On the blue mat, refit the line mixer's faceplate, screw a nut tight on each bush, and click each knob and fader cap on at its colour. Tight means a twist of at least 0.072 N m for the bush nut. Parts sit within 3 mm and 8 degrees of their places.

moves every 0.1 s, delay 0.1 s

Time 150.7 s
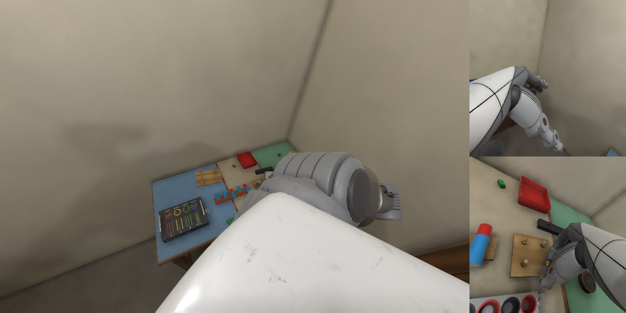C547 R545701378500600500508500600004t517537622i519566624m507547580r489543571e604606306 L396515173486567573599511508104t509510633i525388635m507387635r489387631e428559094 E442547

Rt500501500i500499500
Rt500504498i500497498m500500499r500500499
Rt501507497i501494496m500500496r500500497
Ri501493497
Rt501507498m500500497r500500497
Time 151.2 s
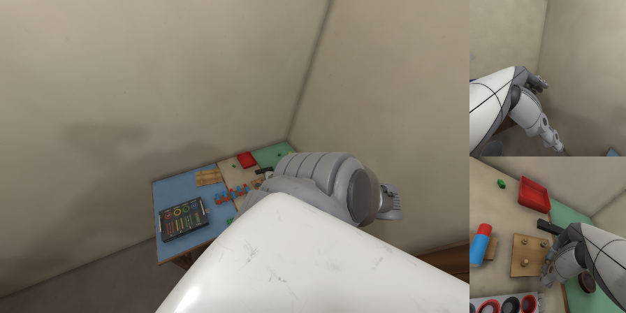C547 R545701378500600500508500600001t518539622i519564623m507547577r489543569e604606306 L396515173486567573599511508104t509510633i525388635m507387635r489387631e428559094 E442547

R500498500t501507498m500500497r500500497
R500495500t500506498m500500497r500500497
R500492501t500506498m500500497r500500497
R500489501t500506498m500500497r500501497
R501487500e506489505
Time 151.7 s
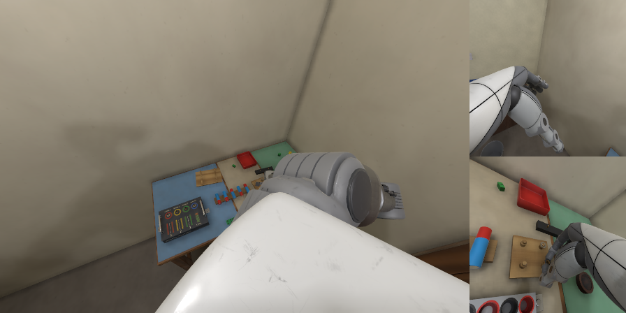C547 R545698378500600500508500600001t518539622i519564624m507547572r489543564e604605306 L396515173486567573599511508104t509510633i525388635m506387635r489387631e428559094 E442547

R501485500t500506498m500500497r500501497
R500484500
R500487500
R500494500t500506498m500501498r500502499
hold
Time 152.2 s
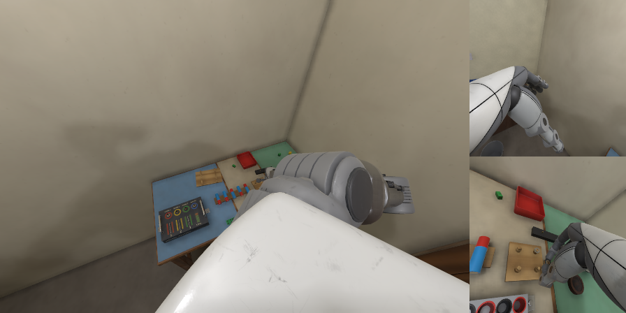C547 R545691378500600500508500600001t518539622i519564624m507547569r489545561e608600308 L396515173486567573599511508104t509510633i525388635m507387635r489387631e428559094 E442547

hold
hold
R481489493500493500500
R462479486500487500500
R454477484500485500500e496495519
R453481484500485500500e493498523
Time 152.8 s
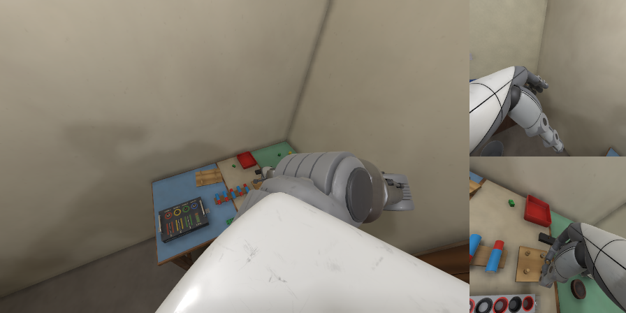C547 R536687375500600500498500600001t518539622i519564624m507548568r489547560e607599310 L396515173486567573599511508104t509510633i525388635m507387635r489387631e427559094 E442547

R452486483499484500500
R452491483499483500500
R450495483499483500500
R450498482499483500500e478514522
R450499481499483501500e476514522
